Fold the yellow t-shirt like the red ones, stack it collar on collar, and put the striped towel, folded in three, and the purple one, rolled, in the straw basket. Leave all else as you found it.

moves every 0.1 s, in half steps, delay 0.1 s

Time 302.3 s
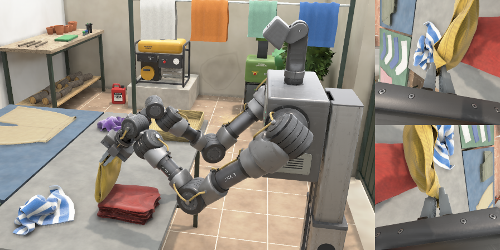C522 R432671620434575497425435513008e528677636 L422671586439576525575564487009e508674538

R500532500501500506500 L500534500501502508500
R508528499501500508500 L512530498501500508500
R512524498501500508500 L516524497501500508500
R512518498501500506500 L516518497
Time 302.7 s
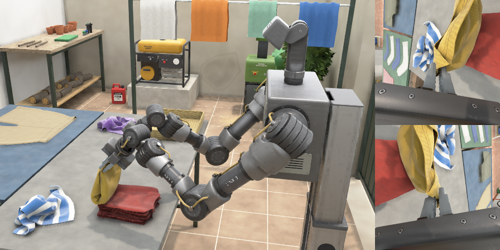C522 R433677621431572498428432513008e532681639 L423677585435572526572569487009e512679534

R508512499 L512512498500500502500
hold
R502502500
hold
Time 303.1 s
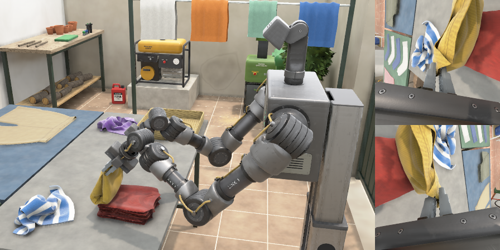C522 R434679620430572498429431512008e534682640 L425679585435571526571569487009e514681532

hold
R500498500
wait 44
R504502499500500502500 L504502499500500502500
R508502499501500504500 L510504498501500504500
R514506500501500506500 L518506497501500506500
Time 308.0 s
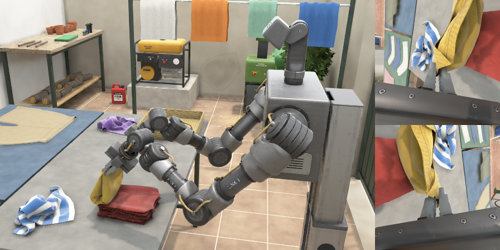C522 R434679620430571498429430512008e535683641 L425679585434571526571570488009e514682531

R520506497499500508500 L524506496501500506500
R526512496500500510500 L530512495501500508500
R530514495502500510500 L531514493502500510500
R530516497502500510500 L533518494502500512500
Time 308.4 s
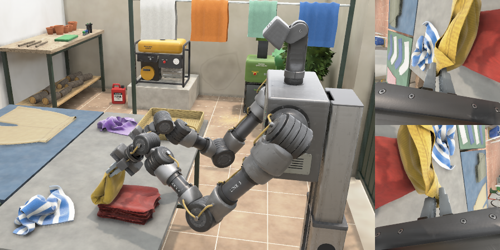C522 R439681619426567499433426512008e540687646 L430681584431567526567573488008e517686524

R528516495502500510500 L532516495502500510500
R528520495502500510500 L530520495501500508500
R527520493502500510500 L530522495501500508500
R528522495501500508500 L530522497501500508500
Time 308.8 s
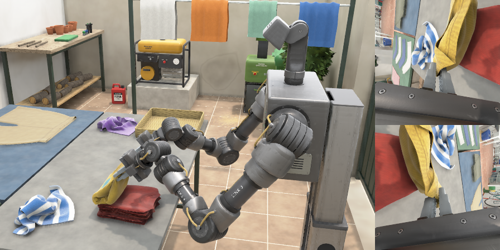C522 R445685618421562500439422511008e544687659 L437685583426562527562578489008e518687512

R526522496499500506500 L530522495501500508500
R525524494499500506500 L528524495501500508500
R525526494501500508500 L528526495501500508500e484482452
R524526496501500508500e487468555 L528526495501502506500e481478461
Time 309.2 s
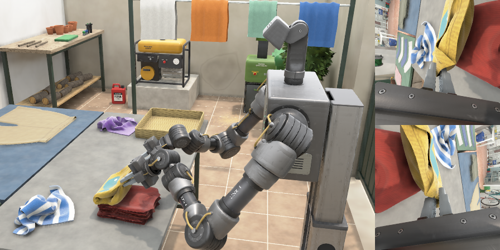C522 R450689617418557500443419511008e544683671 L443689582423557527557582490008e514683499

R524528496501500508500 L528526497501502506500e475472464
R525528494501498506500 L526526496501500506500e469468471
R524528496501500506500 L526528496501500506500e471472485
R524530496501500506500 L524528496501500506500
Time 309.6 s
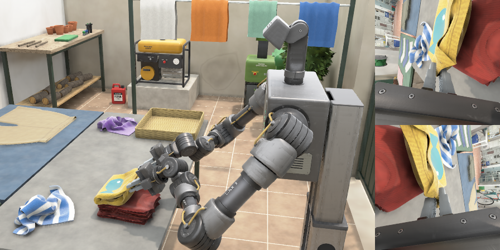C522 R455695616415553500447416510008e541677679 L448695581420553528553584491008e508677493

R520528499503500506500 L522528496501500506500
R520530497501500506500 L522530496501500506500
R522530496501500506500 L524530496501500508500
R520530497501500508500 L522530496501500508500
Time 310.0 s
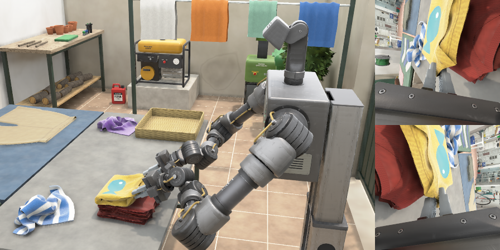C522 R459701616413549501451413509008e539675679 L453701580418550529549587491008e506676494

R520530497501500508500 L520530497499500508500
R518528497501500508500 L518528497499500506500
R516526497503500506500 L516524497501498506500
R510518496501502504500 L510518498
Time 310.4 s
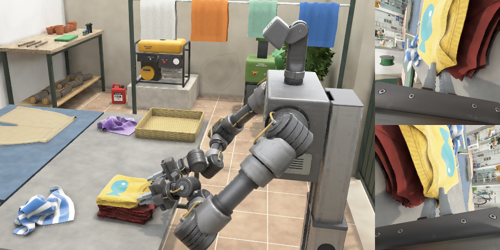C522 R463707615410544501456411508008e542679676 L457707579416545529545589492008e509679496

R506510497501502504500 L506512499501500504500
R502504500500500502500
hold
hold
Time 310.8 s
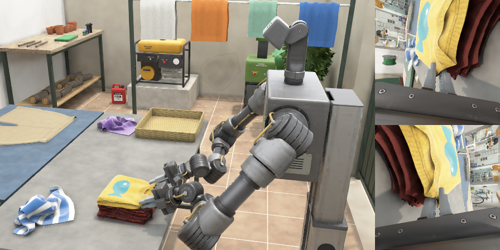C522 R464709615410543502457410508008e542680675 L458709579414543529543590492008e510680496

R500500500
hold
hold
R498502498500500502500 L498502498500500502500
R495504497500500502513 L496504499500500502513
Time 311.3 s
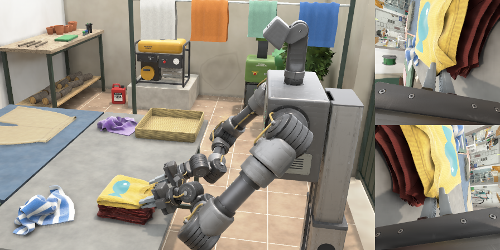C522 R464709615409542502458410508008e542680675 L458709579414543529542590493008e510680496

hold
hold
hold
hold
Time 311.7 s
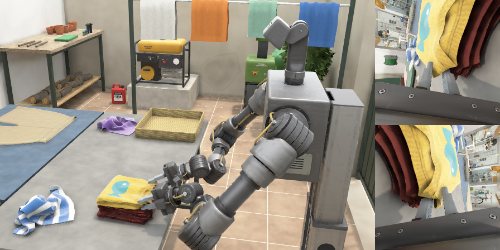C522 R464710614409542502458409508021e542680675 L457709579414542529542591493021e510680496

hold
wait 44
R502500500 L502502498
R504500501 L504502497
R509500503500500502500 L509502492500500500500
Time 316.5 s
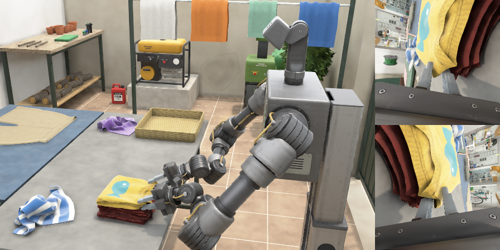C522 R464710615409542502458410508021e543680675 L457710579414542529542591493021e511680496

R515500505 L514502487
R523500506500500502500e522514500 L520502484500500502500e523514490
R528498507500500502500e536524500 L523502482e536524486
R530498509e546530498 L527500479e544530484
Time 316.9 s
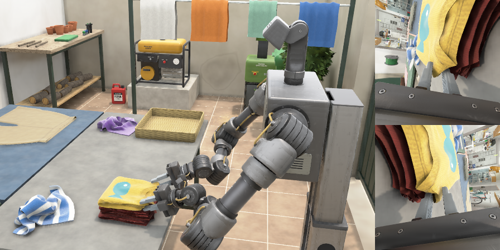C522 R468710616409541502459409507021e547683675 L461709576414541530540591493021e515683494

R530498511e549530500 L526500477e546530482
R530498511e549526500 L526498477500500500500e548526482
R531496513e551524499 L524498477e548524482
R529494513e547520502 L524496475e546522482
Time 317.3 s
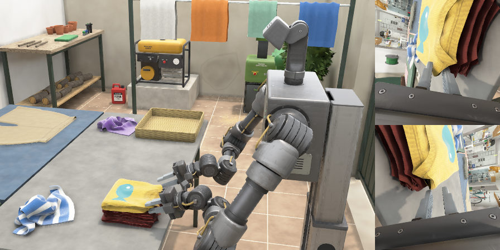C522 R474709618409541502459409507021e557689675 L466709572414541530540591493021e524688490

R527494514e539516503 L520494476e538516483
R523494514500500498500e531510505 L519492478500500498500e530512485
R521492515499500494500e527508505 L517490479499500494500e524508488
R521488515499500492500e527508501 L515486479499500492500e525508490
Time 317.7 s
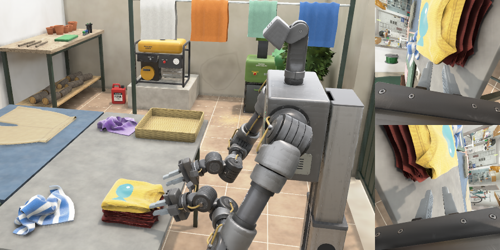C522 R480708621410543501458410507021e564691676 L470708567414542530542590492021e531691486

R521482515499500492500e530512495 L513484480498500490500e530512495
R519480515499500492500e532516488 L511482480498500490500e535516500
R517478515498500490500e533516482 L511478480498500490500e538518506
R515476516499500492500e530516476 L509476480499500492500e535516514
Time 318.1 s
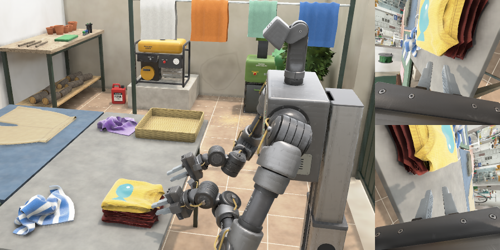C522 R484704624412548501452413508021e571694675 L473704563418549529549587491021e537694486

R511478514499502492500e521516472 L507476483499498494500e530516519
R508482513499502494500e515514471 L504482485499498494500e524514522
R506488509499500496500e514512477 L503488491e522512519
R503494504e513510483 L501494494500500498500e519510513
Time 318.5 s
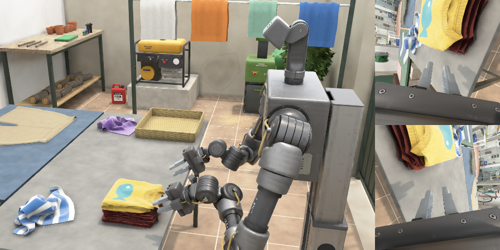C522 R486700627415552501448415509021e575697670 L474700560420552529552585491021e543696489

R500498502e507506491
Re501502496
hold
hold
R490492504498498500500e496490523 L488494500502502500500e485488474
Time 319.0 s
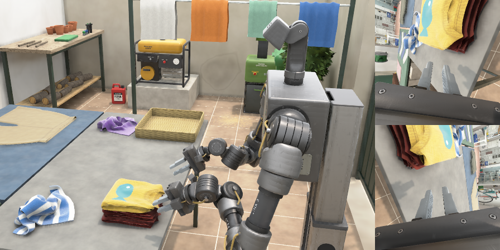C522 R486700627415552501448415509021e576697668 L474699559420553528552585491021e544697490

R479486506496494503500e491476554 L475486498504506501500e461466438
R467482510494490503500e482456595 L463480496506510501500e436442403
R463480509494488503500e472434619 L459480497506512501500e425422385
R464478512492488501500e463416624 L459482497506512499500e417402387
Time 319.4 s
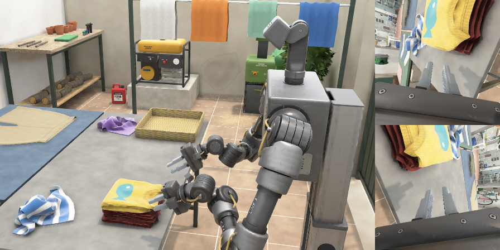C522 R481697628414551495449414509021e572690684 L468696559421551534551585491021e533688474

R468480512492488501500e456402617 L461480497508514499500e418392403
R464478514490484502500e452394608 L457478495510516498500e425390420
R456474518490480502500e453394589 L448476495512518498500e434398438
R451474523488478502500e461406568 L442474494512520498500e447412454
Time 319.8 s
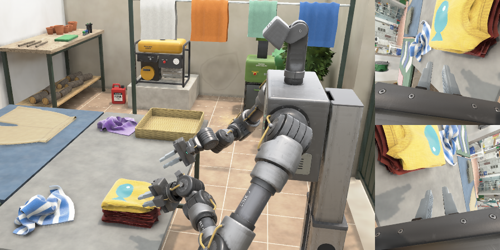C522 R472692631414548485450414509021e563670704 L459692559424548544550586491021e518667459

R443470522486476502500 L440468496514526498500e462424466
R439462525484472503500 L441462498516530497500
R443458524485476496500 L451460500513524492500
R453462520487482486500 L466462504507516483500
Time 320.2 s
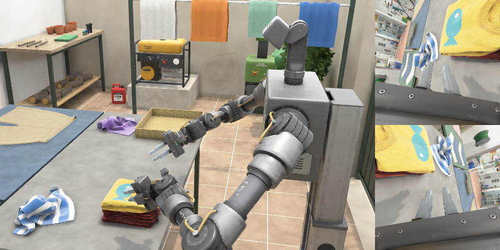C522 R460685636417544466450414509021e557656713 L446685558434544561550586491021e511654453

R459462519492492475500 L476462512501508473500
R461464519495498468500 L481462518495502468500
R464466516496500464500 L486464523492500465500
R468468516496502464500 L488466526490498465500
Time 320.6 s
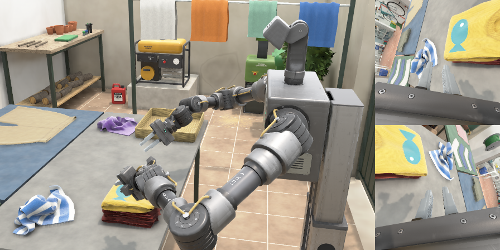C522 R452677640428556459435425511021e544643713 L441677561446555564564576488021e500642459

R474470515496502464500 L493470530490498465500
R476474514498502464500 L495472531490498465500
R480478514498502464500 L499478529491498463500
R482482513498502464503e444434469 L501484528492498465500
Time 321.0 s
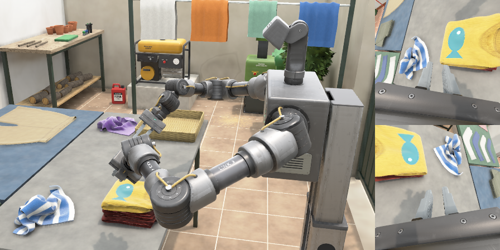C522 R446671643444571458419444514021e532631707 L440671567461571559581556485021e488631472

R486486515505494473500 L502488524489496471500
R488486514514484485505 L504492524486494480503
R492490514519476493500 L506494523487494484500e475460553
R491490516522472496500 L506496523488494488505e480460546
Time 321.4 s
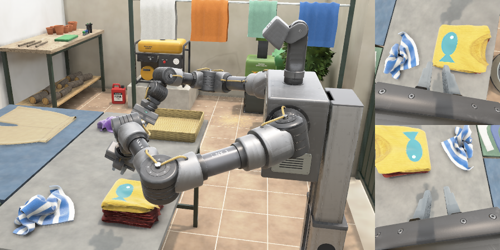C522 R443669646459581459410457506027e524620702 L440669572474581552591539485021e482623484

R490492514522472498500 L506496521486494488500e481460552
R490494514522472500506e475446474 L506496521486494488500e483462552
R490494514522472498500e475442474 L506496523488494488500e487458551
R491492518522472498500e476438470 L506496523488494488503e487460553
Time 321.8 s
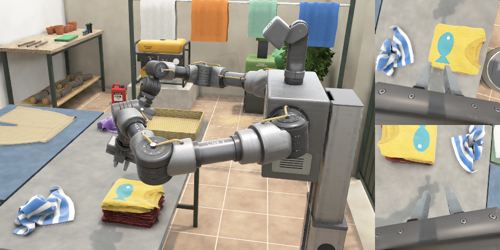C522 R441667649468588464410460481033e518609696 L441668577480588543595529485026e478615494

R495494515522472498500e478444467 L508496523486494488500e491464554
R495494515522472500505e480446465 L510496523486494488500e494464556
R495494517522472498500e481450463 L510496523486494488500e494462556
R495494517522472498503e481454461 L510496521486494488504e499466555
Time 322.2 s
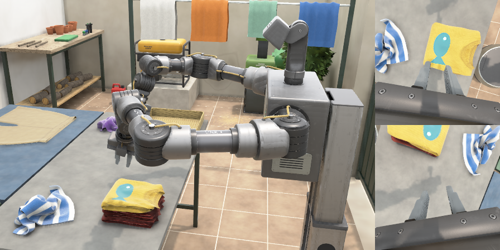C522 R440666652476593473416466457038e514598689 L443668582486593534597519487029e477607506

R495494517522472498500e483460460 L512496520488494490500e501468553
R497496517522472498503e485466460 L514500520488494488500e500472559
R497496517522472498500e485470462 L514498522486494488500e507472562
R499496516522472498503e487472462 L516498522486494488503e507472562
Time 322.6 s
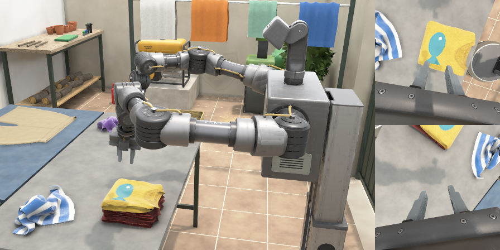C522 R439665656482597483427475437044e511591681 L445667586493597524599510490033e477601518

R499498518522472498500e490476465 L518498521486494488500e508472559
R501498518522472498500 L518498521488494490500e512470557
R501498516522474498500 L520498519488494490500e513474553
R502500514518478499503 L517500515490496492500e513480549
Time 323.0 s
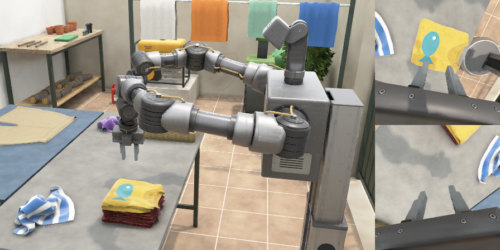C522 R439664660485599495442487420047e509587674 L449667590499599515600501494036e479596529

R500498510514484500500 L512498512493498493500e511484539
R501500506508490501500 L509500507495498495500e508486523
hold
R502500502502498500500 L502500500
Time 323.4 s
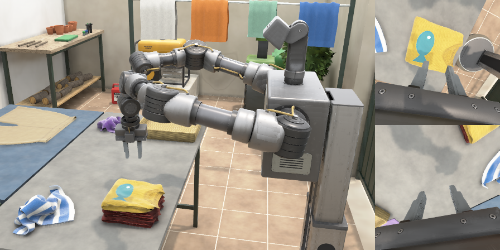C522 R439664662486599502450494413050e508586673 L451667592504599510600496496036e481593535

hold
hold
hold
B505500502
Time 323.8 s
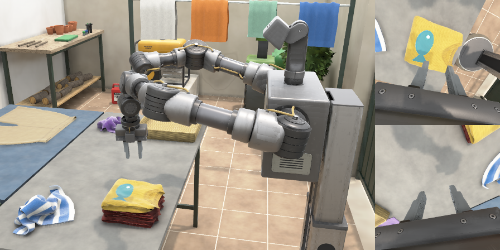C522 R439664662486599502451495413050e508586673 L451667593504599510600496496036e481593535

B514500507
B527500514
B538501520
R488508498 B548501525
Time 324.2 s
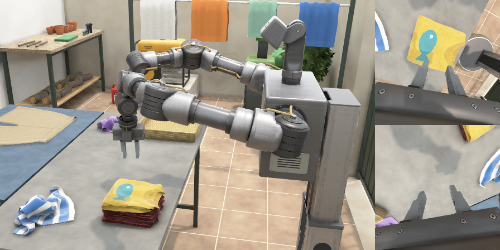C522 R431663659485599502453494412050e495586671 L445666590503599510600497499036e473593532

B555501528
R498500496 B560502530
L500500498 B560502532
L502498498 B560502530
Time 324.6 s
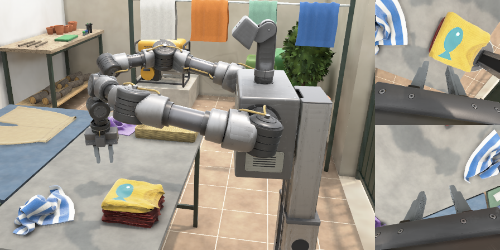C522 R399664647486599500461495408050e463586664 L420667580503599510600496508036e453593524

B555501526
B549501525
B539501521
R506496502 B528501515
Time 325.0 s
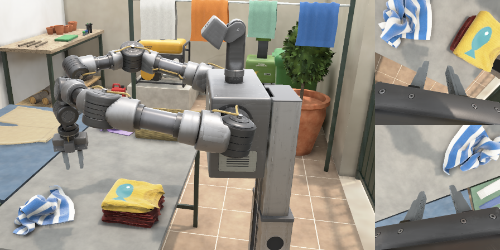C522 R371665634486599500468495405050e436586657 L397667568502599511599496515036e436593517

R508494502 B516500508
hold
L508494504
hold
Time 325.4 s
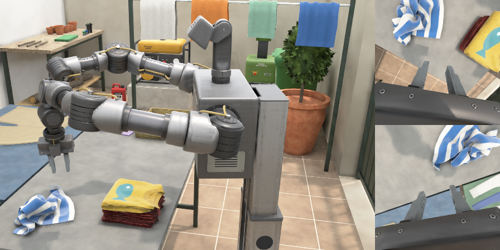C522 R365665630486599499470495405050e431586655 L392667565502599511598496517036e433593515

hold
hold
hold
R500506500e500506500 L500506500e500506500
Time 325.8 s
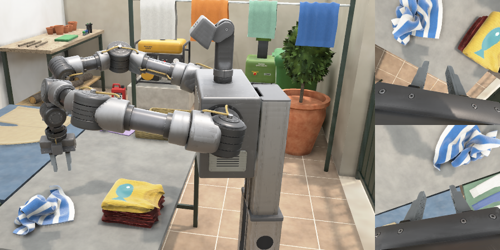C522 R365664630486599499470495405050e431586655 L392667565502599511598496517036e433593515

R504518502e500520500 L504518502e500520500
R502534500e500536500 L502534502e500536500
R500548500e500546502 L500548500e500546500
R498556500e498552502 L498556498e498552498
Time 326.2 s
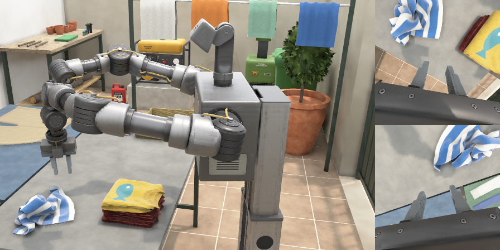C522 R366669630486599499470495405050e431592655 L392672566502599511598496517036e433599515

R500552500e500548500 L500552498e500548498
R500544500e500544500 L500544500e500544500
R502542500e500544500 L502542500e500544502
R502542500e500544500 L502544500e500544500
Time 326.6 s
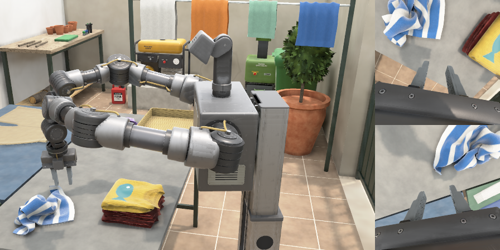C522 R365680630486599499470495405050e431602655 L392683565502599511598496517036e433609515

R500544500e500544500 L500544500e500544500
R498542500e500542500 L498542500e500544500
R500538500e500540500 L500538500e500540500
R500526500e502532498 L502526500e502532500
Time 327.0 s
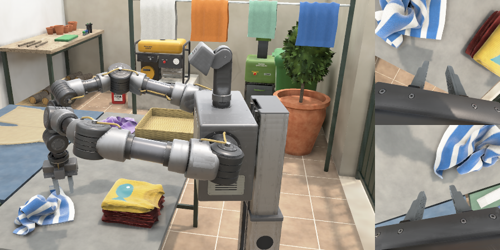C522 R365689630486599499470495405050e431611655 L392692565502599511598496517036e433618515

R502512500e502518498 L502512500
hold
L500498500
hold
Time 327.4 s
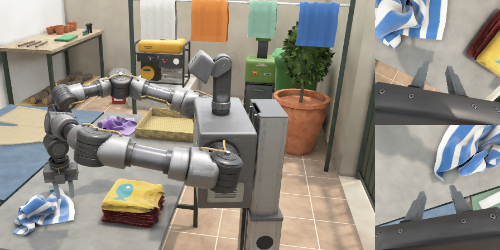C522 R365691630486599499470495405050e431613655 L392694565502599511598496517036e433620515

hold
R498504500500496500500 L500504504
R496506500500492500497 L500506510e502494512
R492510498502486498500 L499514520e501496526
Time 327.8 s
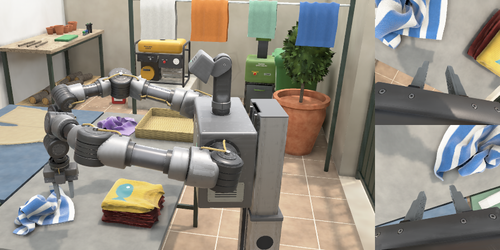C522 R365692630486599499472495404050e431613655 L392695566502599511598496517036e433620516

R490516498504478498500 L497520528498498500500e505494536
R488524496504470498496 L497532536498498500500e504504546
R486530497504466498493 L495536536498498502500e504508548
R486534497504466500500 L497540536498498502500e504516548
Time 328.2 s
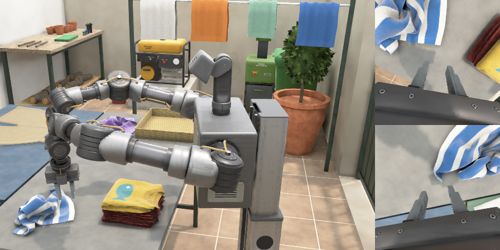C522 R363696630487599499488497401040e429616650 L391700572502600509598496518036e434620525

R488540498504466500497 L497544532498498500500e506518548
R490542496504466498500 L495548528498498500500
R488544498504468498500 L493548526498498502500
R490550498502478500500 L495554524498498502500
